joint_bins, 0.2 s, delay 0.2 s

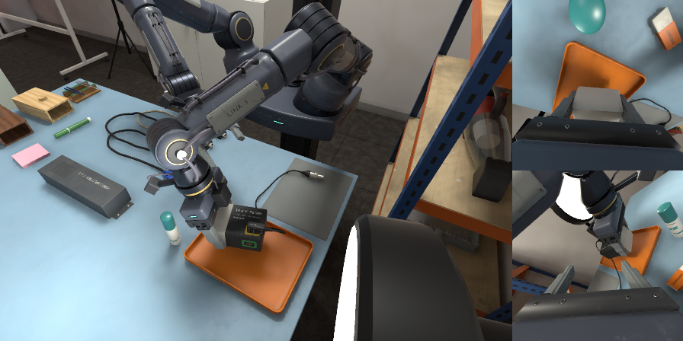R joints 12 53 35 110 -62 -23 45, 507 106 154, 39 89 -25, 53 -44 -73, 88. L joints -6 64 8 49 -42 85 -44, 621 187 67, -12 29 -95, -92 -40 -1, 75. Torso joints 457. Camera 858 428 561, -59 -40 -71, -56 83 0

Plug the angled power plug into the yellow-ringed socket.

128 128 128 128 128 128 128 205 129 131 127 129 127 124 129 150 128
